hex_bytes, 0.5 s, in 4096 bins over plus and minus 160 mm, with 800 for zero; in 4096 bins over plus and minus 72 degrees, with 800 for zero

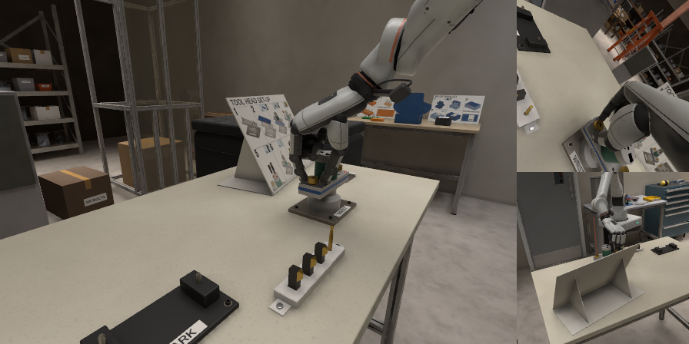R 124 187 581, 3 98 20, -97 -2 23, 12, tips 21 42 178, 22 88 179, 9 61 105, -14 57 94, -30 56 85. Base. Camera 296, 0 30 95, 100 0 0

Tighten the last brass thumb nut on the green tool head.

800800800800800800FFF7FF87D7FC7FA81B7FD800800800800800800800800800800800800
